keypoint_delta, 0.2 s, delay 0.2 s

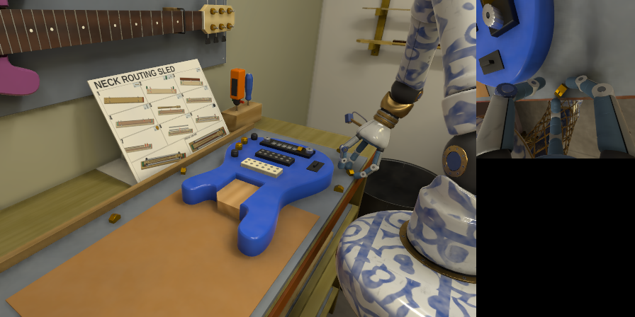R 330 427 793, -45 89 -8, 87 46 15, 39, tips 0 -27 147, 24 13 146, -24 14 147. Base. Camera 459, 1 45 89, 100 -3 0

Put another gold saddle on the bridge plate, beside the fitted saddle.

R500497500496498499504503501t500500500i500501501m500501500 B500500500
